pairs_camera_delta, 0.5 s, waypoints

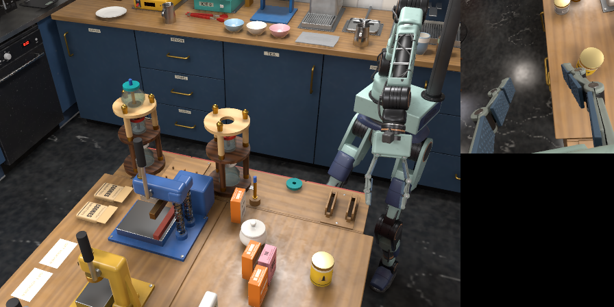R 425 127 1306, -11 99 0, -98 -11 18, 76. Base. Camera 1172, -3 -80 -60

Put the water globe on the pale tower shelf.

position x=-1 y=-1 z=+0 rotation rx=+0.3 ry=+0.1 rz=-0.2 | base forward=-16 left=+86 turn_left=-5.1
